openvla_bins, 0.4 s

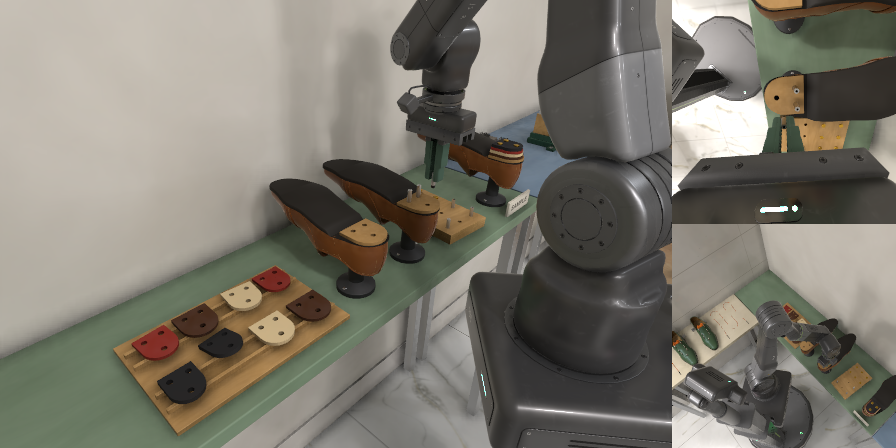R 180 -93 837, 0 86 51, -70 -36 62, 7. Camera 519, 0 -86 -50

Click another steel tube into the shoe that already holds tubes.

121 141 115 128 128 128 0
